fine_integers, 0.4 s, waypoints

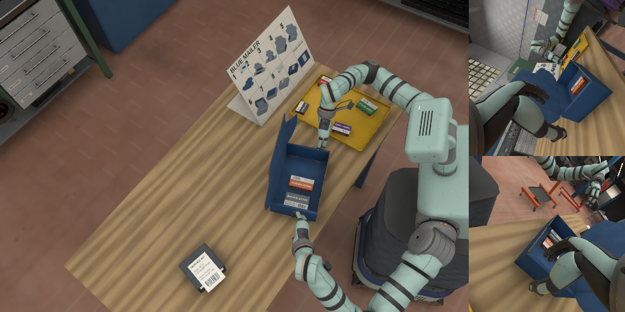R 489 -121 115, 0 -7 -100, 9 99 -7, 50, tips 12 8 104, 18 70 105, 4 71 106. L 529 260 184, 35 -31 -88, -9 93 -37, 60, tips 13 -3 105, 18 -76 105, 3 -76 105. Base. Camera 497 679 1423, 20 -45 -87, -96 -25 -10
48894,-12133,11527,1398,31321,-1142,5049,1247,763,10440,1801,7030,10520,364,7115,10565,52900,26023,18356,-2249,27575,-5010,5990,1293,-324,10458,1805,-7596,10532,319,-7552,10526,0,0,0

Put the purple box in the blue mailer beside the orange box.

42395,-25140,9152,2476,31359,-1455,5031,1238,791,10439,1797,7008,10521,363,7178,10562,52878,25955,18379,-2254,27583,-4989,6051,1215,-350,10450,1808,-7558,10528,324,-7580,10527,2,4,-3
